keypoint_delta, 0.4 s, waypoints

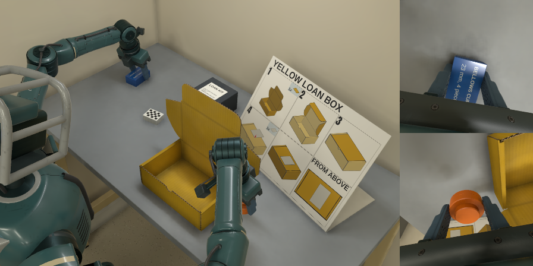R 103 877 720, 19 97 17, -65 0 76, 55. L -218 986 1412, 15 97 21, 83 0 -56, 48. Base. Camera 1006, 0 67 74, 100 0 0

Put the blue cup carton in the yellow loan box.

R396512582493501514498501492 L500500500492500506508500495 B500500500
